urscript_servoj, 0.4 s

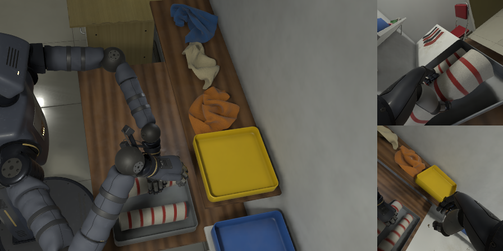R joints 106 69 -63 109 85 -93 34, 490 -330 1333, 9 1 -100, 99 9 9, 26, tips 15 26 124, 21 67 125, 4 67 125, -12 68 122, -27 70 109. L joints 86 1 -109 75 108 -34 -26, 480 -178 955, 0 -4 -100, -1 100 -4, 58, tips 18 -10 125, 20 -84 125, 3 -83 125, -13 -82 121, -28 -79 109. Torso joints 780. Base. Camera 297 -816 2424, 23 50 -84, 97 -23 12
servoj([1.8567, 1.2066, -1.1055, 1.9005, 1.4896, -1.6270, 0.5847]) # right
rq_move(185) # right
set_thumb([0.015, 0.026, 0.124]) # right
set_index([0.021, 0.067, 0.125]) # right
set_middle([0.004, 0.067, 0.125]) # right
set_ring([-0.012, 0.068, 0.122]) # right
set_little([-0.027, 0.070, 0.109]) # right
servoj([1.4932, 0.0151, -1.8968, 1.3106, 1.8764, -0.5911, -0.4489]) # left
rq_move(101) # left
set_thumb([0.018, -0.010, 0.125]) # left
set_index([0.020, -0.084, 0.125]) # left
set_middle([0.003, -0.083, 0.125]) # left
set_ring([-0.013, -0.082, 0.121]) # left
set_little([-0.028, -0.079, 0.109]) # left
set_torso([0.780])
set_base([0.000, 0.000, 0.0000])

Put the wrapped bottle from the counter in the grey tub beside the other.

servoj([1.8568, 1.2072, -1.1054, 1.9018, 1.4895, -1.6271, 0.5859]) # right
rq_move(186) # right
set_index([0.021, 0.067, 0.126]) # right
set_ring([-0.012, 0.067, 0.122]) # right
set_little([-0.027, 0.069, 0.109]) # right
servoj([1.4917, 0.0159, -1.8948, 1.3082, 1.8762, -0.5925, -0.4514]) # left
rq_move(139) # left
set_thumb([0.018, -0.052, 0.114]) # left
set_index([0.020, -0.061, 0.122]) # left
set_middle([0.005, -0.071, 0.123]) # left
set_ring([-0.012, -0.078, 0.121]) # left
set_little([-0.028, -0.078, 0.109]) # left
set_base([0.000, 0.000, -0.0003])
